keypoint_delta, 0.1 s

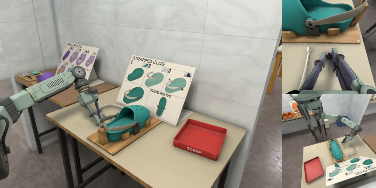R -201 499 837, 46 80 -38, -64 0 -77, 17. Base. Camera 527, 0 40 92, 100 -1 0

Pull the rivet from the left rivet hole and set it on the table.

R500501500509500512490500489
